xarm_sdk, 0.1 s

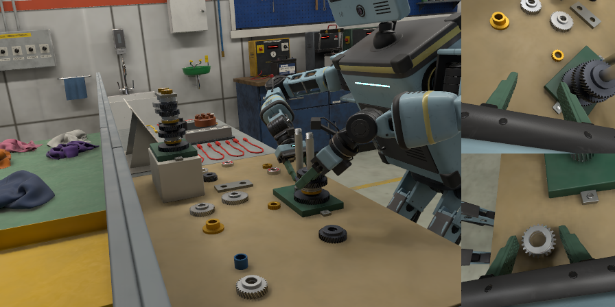R 352 -120 17, -8 71 -70, 99 11 0, 63. L 507 204 126, 41 -58 -71, -81 -59 1, 63. Base. Camera 969 1089 475, -28 -93 -26, -95 31 -8
right.set_servo_cartesian([351.5, -119.8, 16.7, 179.7, -45.4, 96.6])
right.set_gripper_position(491)
left.set_servo_cartesian([506.8, 204.2, 126.4, 179.4, -45.1, -53.5])
left.set_gripper_position(483)
base.move(0.0, 0.0, 0.0)

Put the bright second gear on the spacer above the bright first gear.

right.set_servo_cartesian([352.3, -120.6, 17.5, 179.5, -45.4, 96.6])
left.set_servo_cartesian([545.7, 239.5, 121.3, 179.8, -45.1, -45.3])
